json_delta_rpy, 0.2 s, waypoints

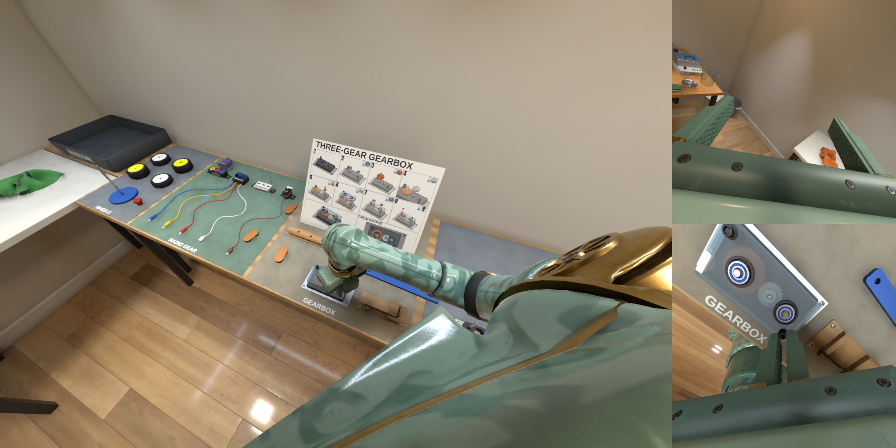R 330 -196 62, 0 1 -100, 0 -100 -1, 7. L 222 634 610, 32 95 -7, 91 -28 29, 110. Base. Head -31 48. Camera 106 -41 640, 57 -34 -75, -52 -85 0

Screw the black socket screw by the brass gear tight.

{"right": {"position": {"x": 0.0, "y": 1.4, "z": -0.3}, "rotation": {"roll": 0.2, "pitch": 0.5, "yaw": -22.0}, "grip": 0.00}, "left": {"position": {"x": -0.6, "y": 0.1, "z": -0.1}}, "base": {"forward": 0.1, "left": 0.0, "turn_left": 0.0}, "head": {"pan": 0.1, "tilt": 0.0}}
